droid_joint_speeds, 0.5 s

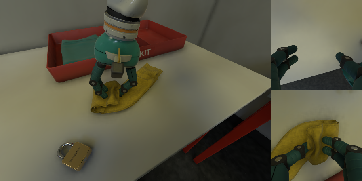R joints 95 60 -112 123 68 -43 33, 371 -140 834, 14 20 -97, 52 82 24, 22, tips 0 -20 146, 12 19 147, -12 19 147. L joints 60 64 -38 118 82 -97 119, 425 219 987, 15 -10 -98, -52 -85 1, 78, tips 0 48 146, 12 -47 147, -12 -47 147. Torso joints 487. Base. Head -40 45. Camera 170 -52 1046, 54 -46 -71, -64 -77 0

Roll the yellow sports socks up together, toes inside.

[0.13, -0.22, -0.02, -0.18, 0.46, -0.32, -0.19, 0.76, 0.000, -0.005, 0.000, 0.000, 0.005, 0.000, 0.000, 0.003, 0.000, 0.00, 0.00, 0.00, 0.00, 0.00, 0.00, 0.00, 0.38, 0.000, 0.000, 0.000, 0.000, 0.000, 0.000, 0.000, 0.000, 0.000, 0.000, 0.000, 0.000, 0.000, 0.00, 0.00]
